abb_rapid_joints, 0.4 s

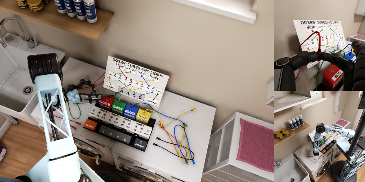R joints -56 69 13 105 -99 98 -98, 534 434 227, 93 -36 -7, -36 -93 0, 3, tips 0 -15 158, 30 95 177, 0 12 161, -30 95 176. Torso joints 764. Base. Camera 169 -161 1401, 39 28 -88, 64 -76 5
MoveAbsJ [-56.3,69.5,13.4,105.3,-98.9,97.8,-97.7], vmax, fine, tool0;
g_MoveTo 3.0;
Set_thumb [0.0,-14.6,157.9];
Set_index [30.3,94.5,176.7];
Set_middle [0.0,11.7,161.0];
Set_ring [-30.3,95.0,175.9];
Set_torso [763.7];
Set_base [0.0,0.0,0.0];

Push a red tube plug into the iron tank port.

MoveAbsJ [-56.1,76.5,7.0,105.9,-99.7,97.3,-89.3], vmax, fine, tool0;
g_MoveTo 0.0;
Set_thumb [0.0,1.4,145.9];
Set_middle [0.0,-10.3,148.0];
Set_base [0.1,0.0,0.0];
